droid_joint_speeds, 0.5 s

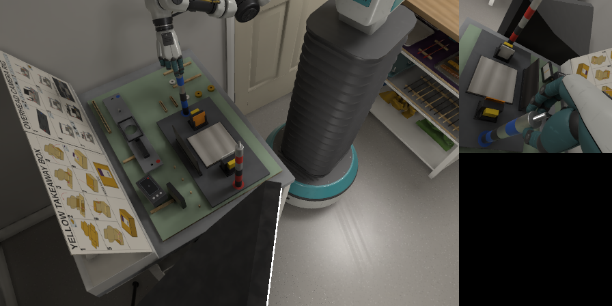R joints 50 27 69 55 -102 -55, 577 -355 1073, 0 0 -100, 53 85 1, 18, tips 15 30 124, 24 64 125, 6 63 125, -9 40 61, -21 39 55. Torso joints 447. Base. Camera 1094 392 1948, -38 -37 -85, -69 73 -1

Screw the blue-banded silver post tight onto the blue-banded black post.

[-0.46, -0.16, 0.75, -0.98, 0.37, 1.71, 0.97, 0.000, 0.000, 0.000, 0.000, 0.000, 0.000, 0.000, 0.000, 0.000, -0.002, 0.002, -0.005, -0.002, 0.002, -0.006, 0.000, 0.000, 0.000, 0.000]
